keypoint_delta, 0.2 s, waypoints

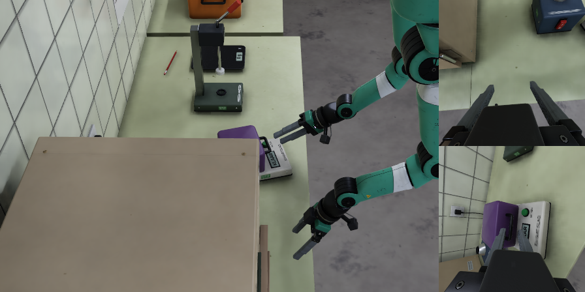R 136 1325 1423, -82 57 8, 58 81 13, 27. L 153 1349 1015, -48 88 3, 7 0 100, 80. Base. Camera 1442, -3 69 72, 100 5 0

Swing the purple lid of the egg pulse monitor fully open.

R471519499501500498501500498 L500500500 B500500500
